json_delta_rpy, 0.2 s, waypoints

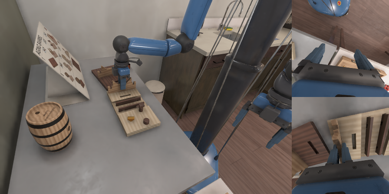R 416 -342 52, -1 0 -100, 22 98 0, 14. L 284 223 158, 12 0 -99, -3 100 0, 94. Base. Camera 763 213 515, -54 -56 -63, -77 63 9

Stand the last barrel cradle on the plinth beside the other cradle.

{"right": {"position": {"x": 0.1, "y": 0.0, "z": 5.7}, "grip": 0.00}, "left": {"position": {"x": -0.1, "y": 0.0, "z": 0.0}}}
